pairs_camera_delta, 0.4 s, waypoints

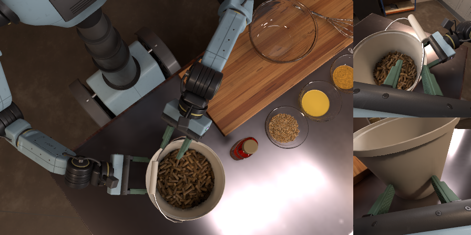R -77 174 949, 92 12 38, -6 99 -15, 78. L -11 82 829, -35 79 50, -82 -52 25, 40. Camera 1047, -1 -16 -99

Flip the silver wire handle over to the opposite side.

R: position x=+1 y=+0 z=+0 rotation rx=+0.0 ry=-0.4 rz=-0.1 grip=-1 | L: position x=-21 y=+8 z=+25 rotation rx=+8.0 ry=+14.2 rz=+5.4 grip=-1
